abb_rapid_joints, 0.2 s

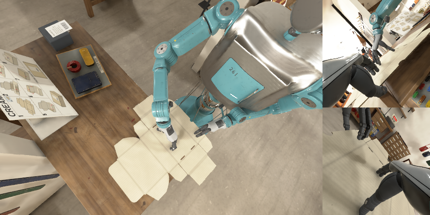R joints 56 21 -60 77 72 -61 -49, 519 -37 16, 15 -1 -99, 6 100 0, 96, tips 16 -12 123, 21 106 124, 4 106 126. L joints -24 9 -29 126 -33 -26 28, 358 67 13, 57 -17 -81, -77 23 -59, 47, tips 15 -16 124, 21 -77 125, 4 -77 125. Torso joints 361. Base. Camera 722 -52 822, -35 -14 -93, -71 68 16
T_ROB_R: MoveAbsJ [56.3,20.6,-59.9,77.1,72.2,-61.2,-48.5], vmax, fine, tool0;
T_ROB_R: g_MoveTo 96.0;
T_ROB_R: Set_thumb [15.6,-12.1,122.8];
T_ROB_R: Set_index [21.1,105.7,124.2];
T_ROB_R: Set_middle [4.0,105.5,125.5];
T_ROB_L: MoveAbsJ [-23.9,9.2,-28.5,126.1,-33.2,-26.1,28.1], vmax, fine, tool0;
T_ROB_L: g_MoveTo 46.6;
T_ROB_L: Set_thumb [15.4,-15.5,124.4];
T_ROB_L: Set_index [21.0,-77.4,125.4];
T_ROB_L: Set_middle [4.3,-77.0,125.1];
Set_torso [360.6];
Set_base [0.0,0.0,0.0];

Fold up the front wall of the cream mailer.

T_ROB_R: MoveAbsJ [56.6,19.5,-61.1,75.3,70.7,-61.7,-47.6], vmax, fine, tool0;
T_ROB_R: Set_thumb [15.5,-12.0,122.8];
T_ROB_R: Set_index [21.2,105.6,124.5];
T_ROB_R: Set_middle [2.3,110.7,125.9];
T_ROB_L: MoveAbsJ [-22.3,10.1,-29.0,126.9,-31.9,-28.3,27.9], vmax, fine, tool0;
T_ROB_L: g_MoveTo 46.7;
T_ROB_L: Set_thumb [15.3,-15.8,124.3];
T_ROB_L: Set_index [21.0,-77.9,125.3];
Set_base [0.1,0.0,0.0];
